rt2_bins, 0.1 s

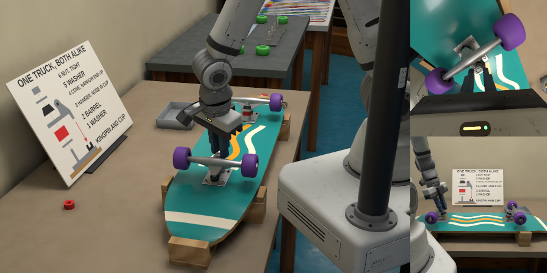R 299 270 957, 20 -16 -97, 93 35 13, 18. Base. Camera -651 718 1489, 83 -36 -43, -41 -91 -3

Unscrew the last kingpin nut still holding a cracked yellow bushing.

0 128 128 127 128 128 128 255 128 128 128
